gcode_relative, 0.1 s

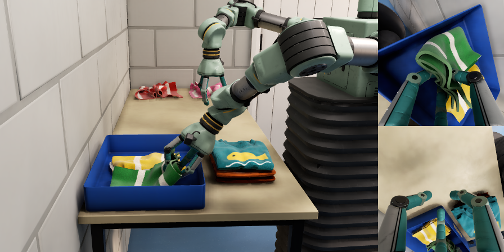R 456 -215 160, 0 0 -100, -47 88 0, 42, tips 0 -29 146, 25 14 147, -25 14 146. L 612 185 69, 60 -1 -80, 80 -1 60, 11, tips 0 18 146, 10 -5 147, -11 -6 148. Base. Camera 663 1125 506, -9 -94 -31, -100 10 1

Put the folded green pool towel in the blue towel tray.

T2 G91 G1 X0.0 Y0.0 Z0.0 A0.0 B0.0 C0.0 S37.5
T2 M100 (thumb) 0.0 15.1 1.0
T2 M100 (index) 18.1 -10.0 2.0
T2 M100 (middle) -18.1 -11.0 2.0
